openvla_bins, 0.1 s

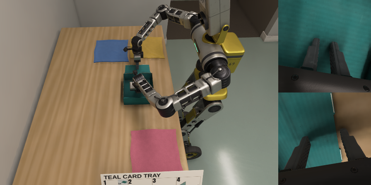R -14 -208 1563, 0 67 74, -5 -74 67, 54. L -5 -13 1418, -2 30 95, 100 -4 3, 20. Base. Camera 1128, 0 -61 -79

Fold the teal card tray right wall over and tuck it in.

128 130 129 128 128 128 126 128 128 128 128 128 128 46 128 128 128
